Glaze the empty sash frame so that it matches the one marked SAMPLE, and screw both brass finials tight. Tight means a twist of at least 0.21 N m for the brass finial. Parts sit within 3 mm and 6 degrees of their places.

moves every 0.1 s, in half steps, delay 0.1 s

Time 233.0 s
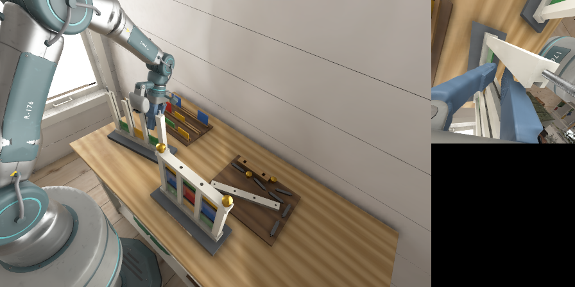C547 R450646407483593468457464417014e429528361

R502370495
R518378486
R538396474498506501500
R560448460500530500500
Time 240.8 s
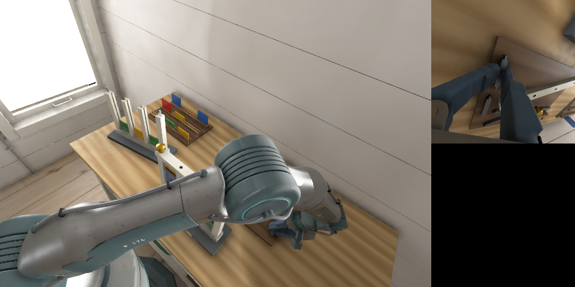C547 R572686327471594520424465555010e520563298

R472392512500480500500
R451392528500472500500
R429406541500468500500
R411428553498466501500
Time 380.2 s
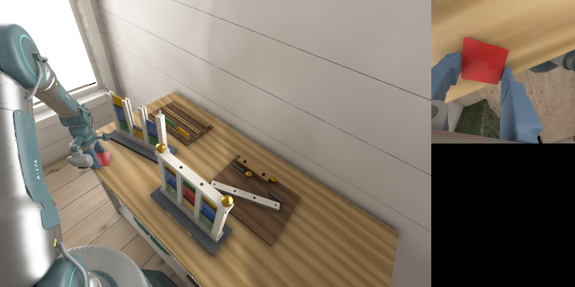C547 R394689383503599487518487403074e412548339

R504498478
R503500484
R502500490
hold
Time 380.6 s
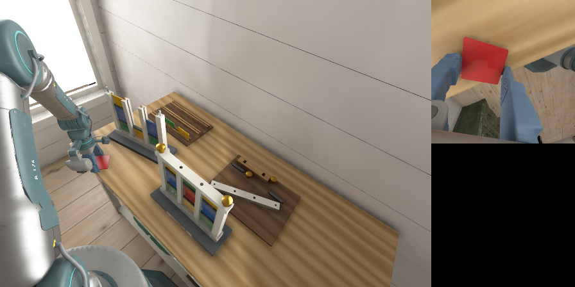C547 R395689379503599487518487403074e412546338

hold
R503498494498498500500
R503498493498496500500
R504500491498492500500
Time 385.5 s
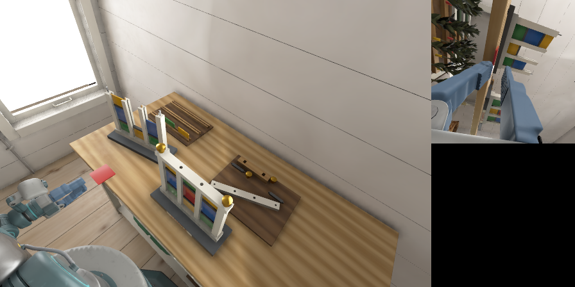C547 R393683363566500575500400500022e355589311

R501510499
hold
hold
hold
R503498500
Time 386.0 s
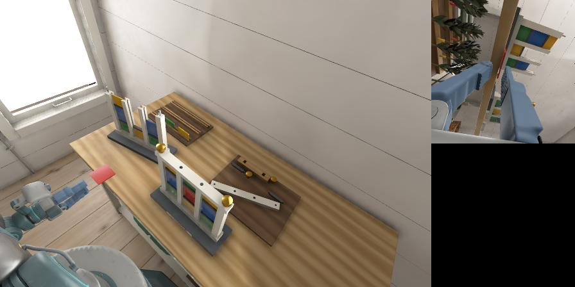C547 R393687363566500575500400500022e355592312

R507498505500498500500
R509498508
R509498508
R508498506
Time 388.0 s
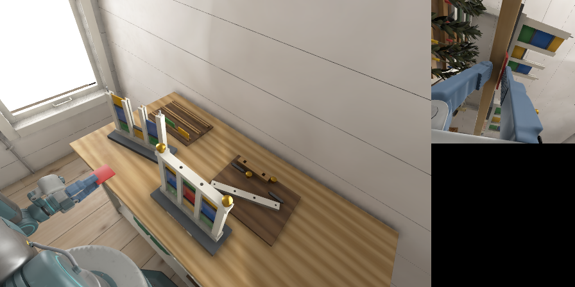C547 R400688371565500576500400500022e360593320

hold
hold
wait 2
R502498499501500502484
hold
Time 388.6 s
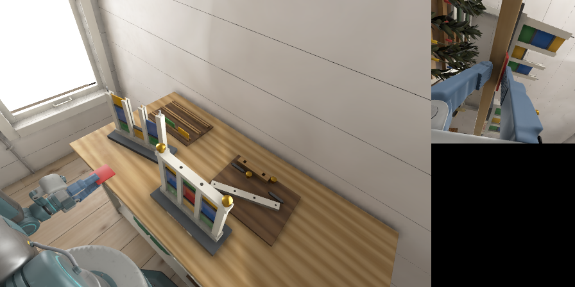C547 R400688372565500576500400500022e361593321

hold
hold
hold
hold
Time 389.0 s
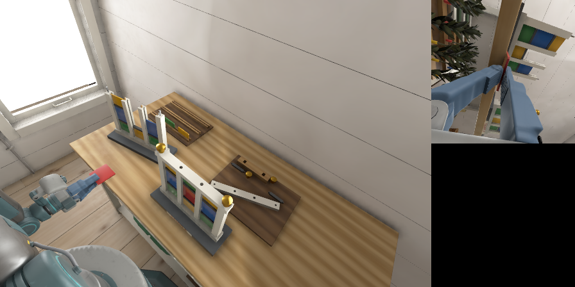C547 R401688372565500576500400500003e361593321

R500498497500500500497
hold
hold
hold
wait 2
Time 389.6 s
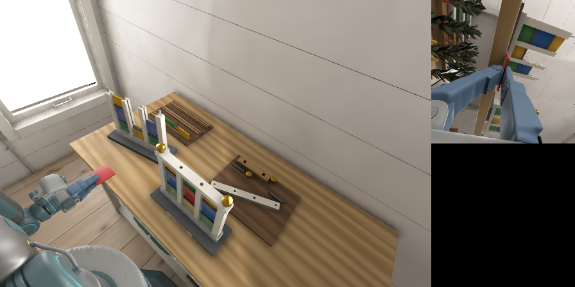C547 R401688372565500576500400500003e361593321

R499498498
hold
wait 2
R502488499
R502478499
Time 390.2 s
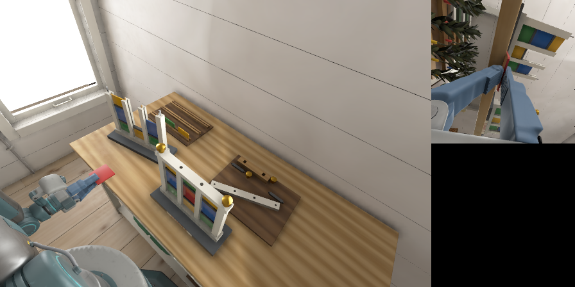C547 R400688372565500576500400500003e360593321

R502472499
R503472500501502502500
R509466508508514509500
R517460514513526518500
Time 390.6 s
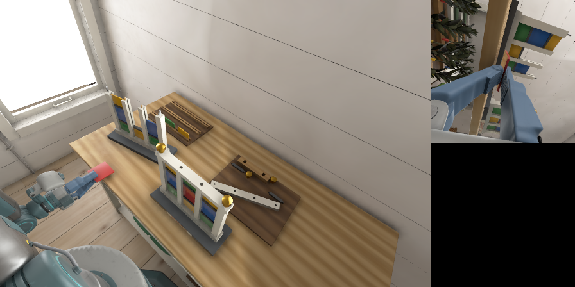C547 R401683372566500575501400499003e361588320

R525452521519536526500
R530446524523542531500
R532438527527548536500
R535434530529552541500
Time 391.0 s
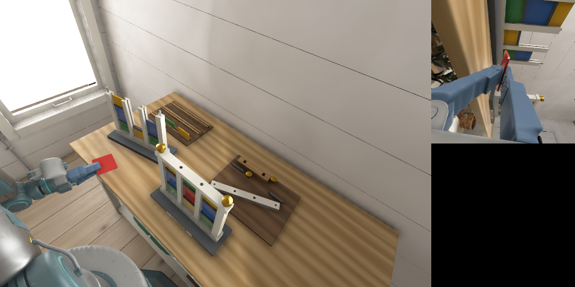C547 R406673377583505556518403483003e367579325

R536428533534556545500
R537426534535560549500
R535422536537564551500
R535420538539566552500
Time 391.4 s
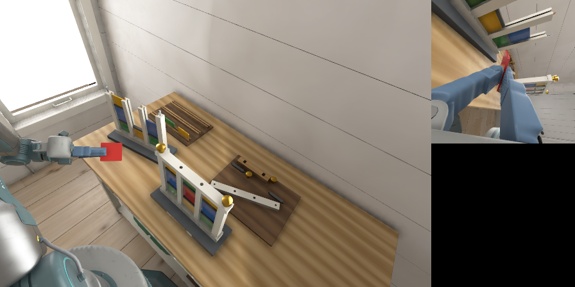C547 R413659384594526523534420451003e381563330

R535418541539568553500
R536416543541568555500
R533416544539566552500
R531414544537564552500
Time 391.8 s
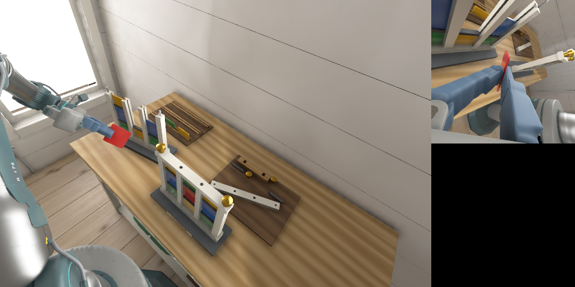C547 R420643393581558492527451417003e400547333

R529416546536562551500
R529416546535558549500
R529420546533554545500
R527422545531550542500
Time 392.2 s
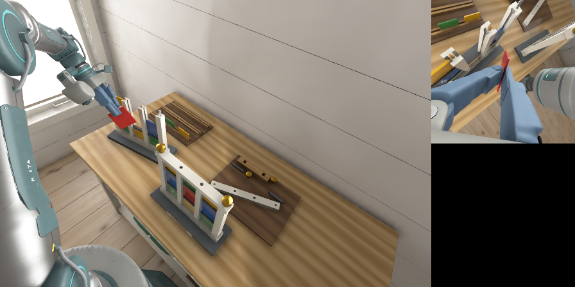C547 R425627403549585481499479402003e418536331

R524426543526546539500
R523430540525542538500
R520434537522538535500
R520440532520532530500
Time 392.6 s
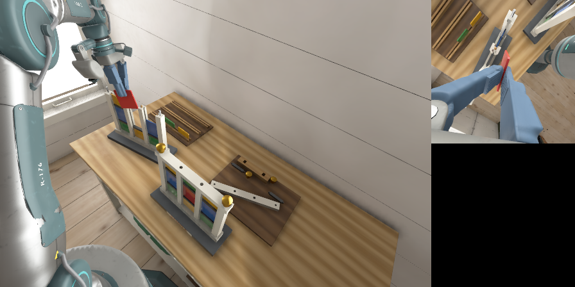C547 R430613412518598488471493405003e431530328

R516446529517526526500
R514456525513522523500
R508482514508514514500
R504508505
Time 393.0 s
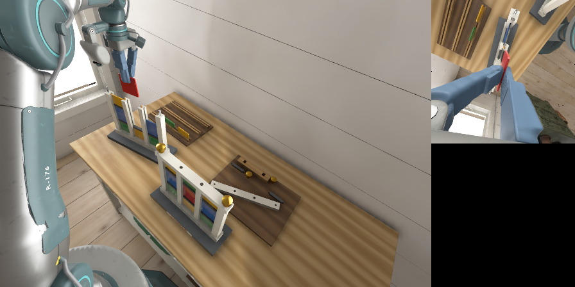C547 R433603418499600496455496411003e438528326

R498522496
R500520496
R503512496
hold
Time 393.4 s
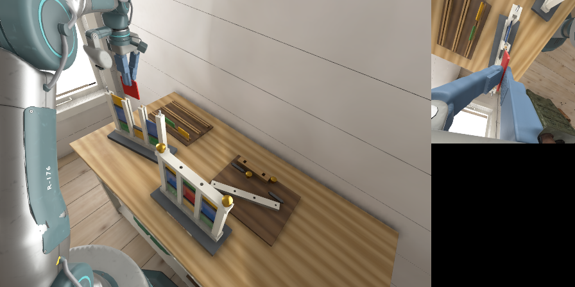C547 R433607419499600497454497411003e439528326

hold
R500496496
hold
R498504496
R496518497
R496530497498500501500
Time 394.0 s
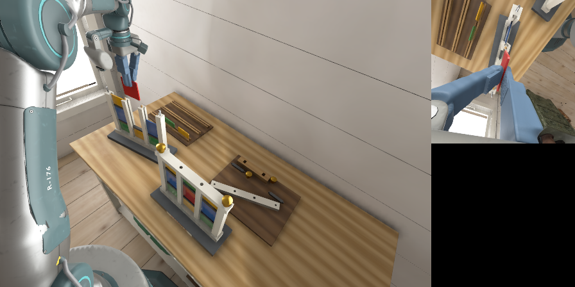C547 R433608419499600497454497411003e439528326

R496534497
R498534496
R498532496
R501540497
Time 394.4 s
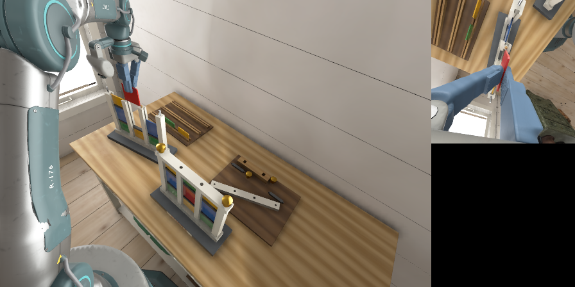C547 R433615419498600496454496411003e438529328

R501556497
R501572497
R501584497
R501586497
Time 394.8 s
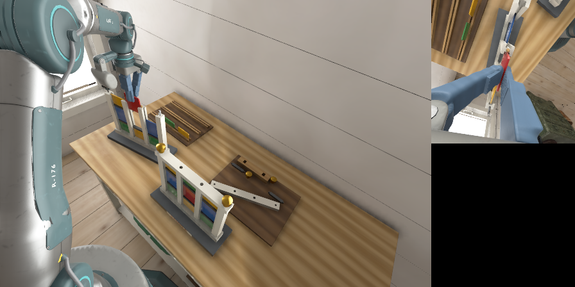C547 R433626419498600496454496411003e438532330

R501582497
R501568497
R501550497
R501528497
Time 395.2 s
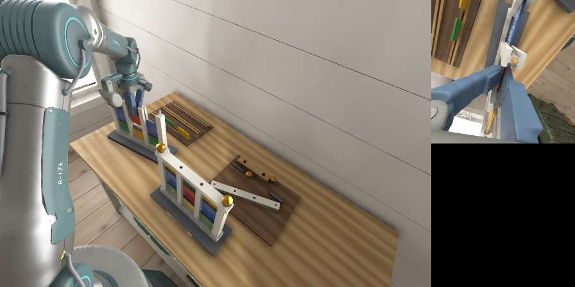C547 R433644419498600496454496411003e438537335

R500510496
hold
hold
hold
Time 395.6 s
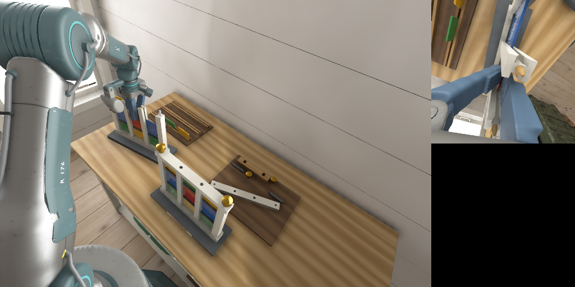C547 R433648419498600496454496411003e438538337

R501496497500498500508
hold
R501496497500500500500
hold
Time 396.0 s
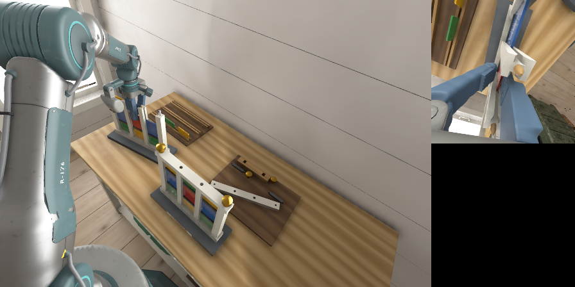C547 R433648419498600496455496411014e438538337

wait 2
R500480496
R500458496
R500424496
R503400501
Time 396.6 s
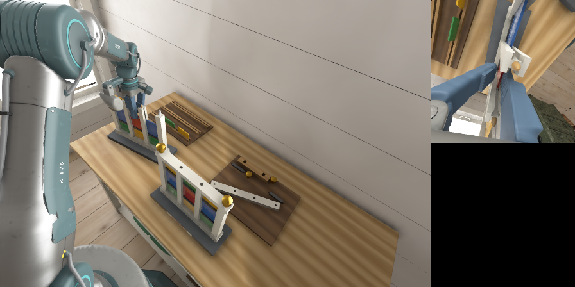C547 R433644418498600496454496411014e438537335

R514388522498502501500
R530396541496502502500
R560432534495504503500
R590470512493506504500
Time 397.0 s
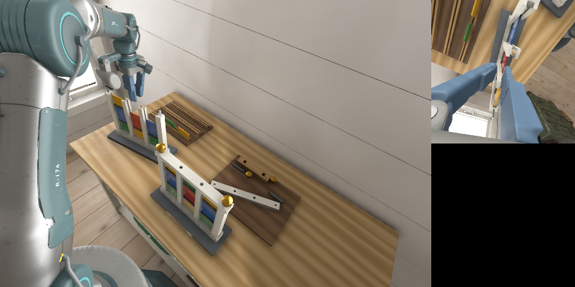C547 R435624423498600495454495412014e440535334

R608508477493506504500
R610532455495506503500
R607542442495504503500
R607544441494504501500
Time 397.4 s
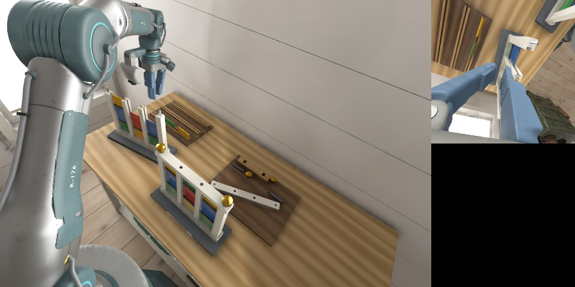C547 R455623421495599491450490414014e449536334

R607544442494504501500
R607544441494506501500
R607542442495506503500
R608542442495504503500
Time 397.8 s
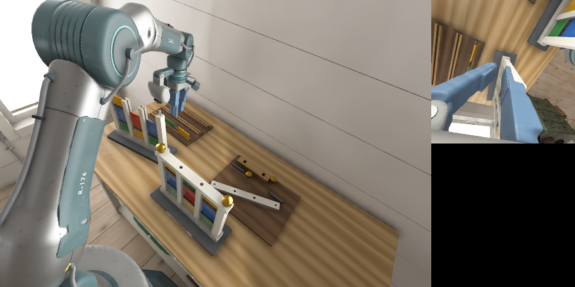C547 R476633410492599487448485416014e460534331

R608544443494504502500
R608544442494504502500
R606544443494504502500
R605542442496506501500
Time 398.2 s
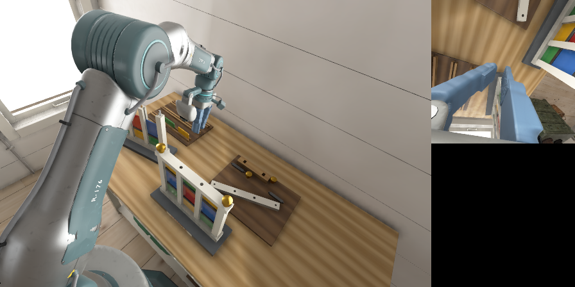C547 R498642398489598484446480418014e471537330

R605544441496506501500
R607542443495504503500
R607544444495504503500
R607544443494504502500
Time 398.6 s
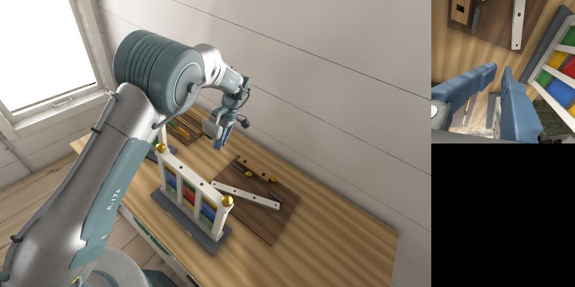C547 R520651387486597481443476421014e484542328

R605542441494506502500
R604542443494504502500
R606542445496504501500
R606544444496504501500
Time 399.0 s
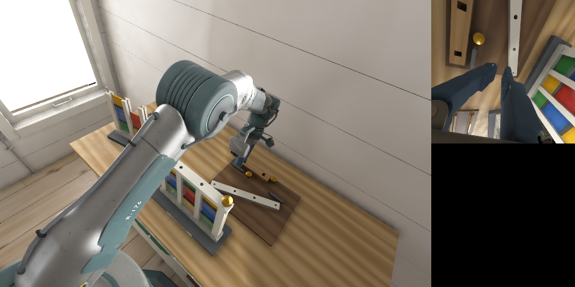C547 R542660376482596478441472424014e498552326

R605544443496506501500
R603544443494506502500
R601542446494504502500
R593540449497504503500
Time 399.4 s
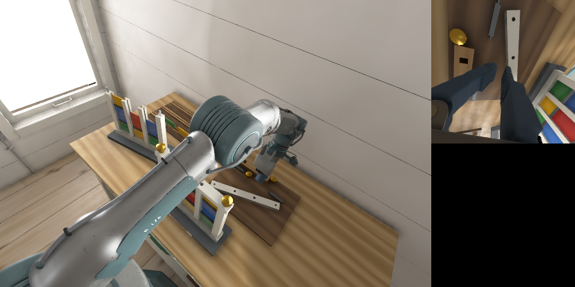C547 R563670364479595475439468427014e512567323

R573530459498502501500
R549520471497502500500
R524508487
R506502495
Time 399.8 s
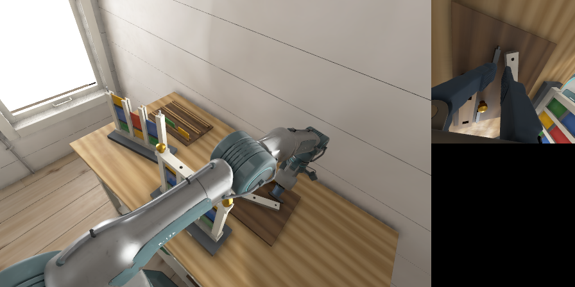C547 R579677356476594474439465429014e522584320

hold
hold
hold
hold
